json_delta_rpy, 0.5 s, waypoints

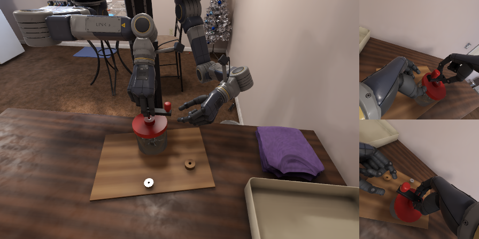R 549 -69 185, 0 0 -100, 94 -34 0, 17, tips 15 30 124, 24 62 125, 6 62 125, -10 42 56, -22 41 51. L 582 25 172, -32 -86 -41, -93 36 -1, 25, tips 14 -19 124, 15 -74 125, 6 -44 74, -10 -40 66, -21 -39 60. Base. Camera 1004 -111 556, -70 21 -68, 29 96 0

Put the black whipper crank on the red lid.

{"right": {"position": {"x": -0.2, "y": -1.3, "z": -9.2}, "rotation": {"roll": 0.1, "pitch": -0.1, "yaw": 0.1}, "grip": 0.02, "thumb": {"thumb_x": 1.8, "thumb_y": 19.7, "thumb_z": -6.2}, "index": {"index_x": -1.5, "index_y": -10.3, "index_z": -3.1}, "middle": {"middle_x": 0.5, "middle_y": -8.8, "middle_z": -3.7}, "ring": {"ring_x": -0.2, "ring_y": 0.2, "ring_z": -0.3}, "little": {"little_x": 0.4, "little_y": 0.0, "little_z": -0.1}}, "left": {"position": {"x": -0.1, "y": -0.5, "z": 0.0}, "rotation": {"roll": -0.3, "pitch": 0.2, "yaw": 0.3}, "thumb": {"thumb_x": 0.3, "thumb_y": 0.0, "thumb_z": -0.3}, "index": {"index_x": -0.1, "index_y": -0.2, "index_z": 0.0}, "middle": {"middle_x": 0.2, "middle_y": -0.1, "middle_z": -0.4}, "ring": {"ring_x": 0.0, "ring_y": 0.0, "ring_z": 0.1}, "little": {"little_x": 0.2, "little_y": 0.0, "little_z": 0.1}}, "base": {"forward": 0.0, "left": -0.2, "turn_left": 0.0}}
